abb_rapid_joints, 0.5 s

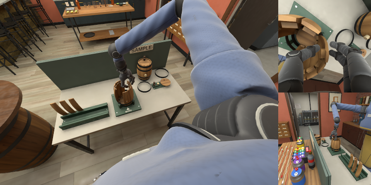R joints 104 35 -128 109 -68 -6 -128, 721 -279 203, 7 -20 -98, 31 -93 21, 29, tips 0 -26 176, 15 25 178, -15 25 178. Torso joints 880. Base. Camera 124 -44 889, 54 -31 -79, -50 -87 0
MoveAbsJ [104.0,35.2,-127.7,109.1,-68.2,-6.2,-127.8], vmax, fine, tool0;
g_MoveTo 28.5;
Set_thumb [0.0,-26.2,176.0];
Set_index [15.2,25.1,177.8];
Set_middle [-15.2,24.6,177.6];
Set_torso [880.1];
Set_base [0.0,0.0,0.0];

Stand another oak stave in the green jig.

MoveAbsJ [108.2,33.8,-125.1,111.5,-71.7,-1.5,-122.2], vmax, fine, tool0;
g_MoveTo 32.4;
Set_thumb [0.0,-27.5,175.9];
Set_index [15.2,26.9,177.8];
Set_middle [-15.2,26.3,177.6];
